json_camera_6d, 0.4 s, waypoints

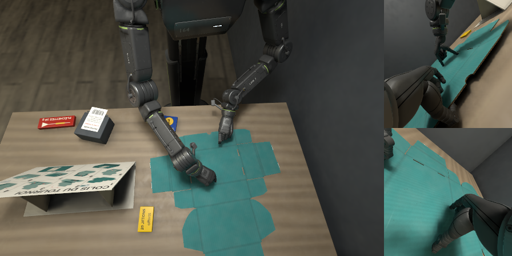R 59 210 808, -4 43 90, 92 36 -13, 56, tips 11 -7 104, 11 86 105, 5 37 61, -8 34 54, -18 33 49. L 131 48 887, -10 67 73, 17 -71 68, 31, tips 12 -10 91, 13 -70 91, 5 -37 63, -8 -34 56, -18 -33 50. Base. Camera 829, 4 -43 -90
{"right": {"position": [0.059, 0.210, 0.808], "rotation": [0.378, -0.830, 0.410, 0.925, 0.357, -0.129], "gripper": 0.056, "thumb": [0.011, -0.007, 0.104], "index": [0.011, 0.086, 0.105], "middle": [0.005, 0.037, 0.061], "ring": [-0.008, 0.034, 0.054], "little": [-0.018, 0.033, 0.049]}, "left": {"position": [0.131, 0.048, 0.887], "rotation": [-0.981, -0.191, 0.045, 0.170, -0.714, 0.679], "gripper": 0.031, "thumb": [0.012, -0.010, 0.091], "index": [0.013, -0.070, 0.091], "middle": [0.005, -0.037, 0.063], "ring": [-0.008, -0.034, 0.056], "little": [-0.018, -0.033, 0.050]}, "base": [0.000, 0.000, 0.000]}

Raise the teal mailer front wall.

{"right": {"position": [0.057, 0.212, 0.816], "rotation": [0.377, -0.833, 0.406, 0.925, 0.359, -0.124], "gripper": 0.041, "thumb": [0.013, 0.001, 0.106], "index": [0.013, 0.079, 0.107], "middle": [0.005, 0.037, 0.057], "ring": [-0.008, 0.034, 0.052], "little": [-0.018, 0.033, 0.047]}, "left": {"position": [0.133, 0.044, 0.866], "rotation": [-0.979, -0.200, 0.048, 0.167, -0.639, 0.750], "gripper": 0.031, "thumb": [0.011, -0.010, 0.090], "index": [0.012, -0.070, 0.091], "middle": [0.005, -0.037, 0.063], "ring": [-0.009, -0.034, 0.056], "little": [-0.018, -0.032, 0.050]}, "base": [0.000, 0.000, 0.000]}
